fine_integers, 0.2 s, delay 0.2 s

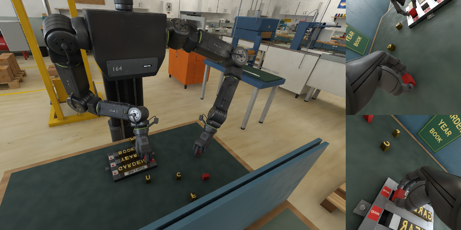R 250 -6 907, -10 0 -99, 99 -11 -10, 19, tips 12 23 104, 21 53 105, 6 55 105, -9 36 47, -18 35 42. L 305 240 888, 0 0 -100, -36 93 0, 21, tips 13 -21 105, 20 -55 106, 5 -55 106, -8 -33 55, -18 -33 50. Base. Camera 751 -171 1474, -73 42 -54, 46 88 5
25042,-566,90662,-22950,-20468,1190,1922,1227,2253,10411,2074,5338,10536,581,5531,10469,-882,3575,4688,-1836,3542,4241,30494,24009,88797,-5756,30867,-29,2148,1289,-2068,10486,1989,-5483,10583,512,-5470,10584,-796,-3336,5519,-1779,-3297,4978,0,0,0

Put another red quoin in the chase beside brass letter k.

25119,-464,90121,-23242,-20722,517,436,1420,3785,9950,1916,4460,10251,500,4929,10209,-902,3600,4685,-1804,3543,4234,30492,24115,88869,-5759,30874,-25,434,1389,-3686,10070,1888,-4795,10364,514,-4632,10251,-796,-3351,5203,-1683,-3302,4745,-5,-1,-1
